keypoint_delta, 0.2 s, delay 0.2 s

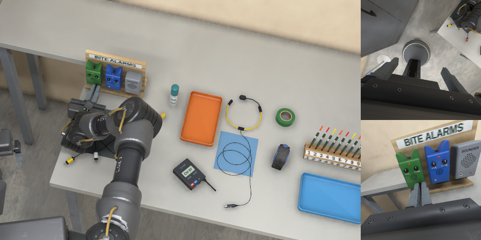R -136 1634 1075, 20 14 97, 98 0 -20, 6. L -332 1312 640, 0 100 0, 99 0 17, 110. Camera 1686, 7 86 51, 100 -8 0

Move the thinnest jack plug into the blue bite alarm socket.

R498500492506501499495500501 L500500500
